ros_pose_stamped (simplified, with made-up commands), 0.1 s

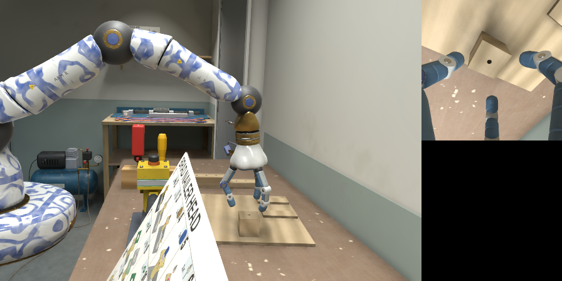R 663 16 97, 10 1 -100, 99 -11 9, 75, tips 0 -45 146, 40 23 147, -39 23 147. Base. Camera 444 -790 400, 14 97 -18, 99 -13 3
pose: {position: {x: 0.6634, y: 0.0161, z: 0.0971}, orientation: {x: 0.745, y: 0.665, z: 0.038, w: 0.029}}
gripper: {position: 0.0751}
thumb: {thumb_x: 0.0000, thumb_y: -0.0453, thumb_z: 0.1463}
index: {index_x: 0.0397, index_y: 0.0226, index_z: 0.1466}
middle: {middle_x: -0.0393, middle_y: 0.0232, middle_z: 0.1469}
base: {forward: 0.0000, left: 0.0000, turn_left: 0.000}

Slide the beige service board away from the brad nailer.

pose: {position: {x: 0.6655, y: 0.0150, z: 0.0848}, orientation: {x: 0.751, y: 0.658, z: 0.041, w: 0.032}}
gripper: {position: 0.0754}
thumb: {thumb_x: 0.0000, thumb_y: -0.0450, thumb_z: 0.1463}
index: {index_x: 0.0397, index_y: 0.0224, index_z: 0.1466}
middle: {middle_x: -0.0391, middle_y: 0.0228, middle_z: 0.1469}
base: {forward: 0.0000, left: -0.0001, turn_left: 0.000}
